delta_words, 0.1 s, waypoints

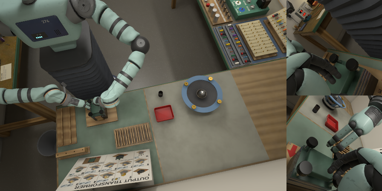R -394 942 318, 1 100 -1, 97 -2 -23, 31, tips 13 18 104, 20 61 105, 5 61 105. L -295 941 329, 0 100 -1, 97 0 -22, 28, tips 13 -20 104, 20 -60 105, 5 -60 105. Base. Camera 1097, -6 93 37, 100 7 0

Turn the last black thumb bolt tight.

R right 1 up 1 near 9 ccw 5 close 1t501500500i500501500m500501500 L down 1 away 10 ccw 5 open 1t500502500i500499500m500499500 B500500500
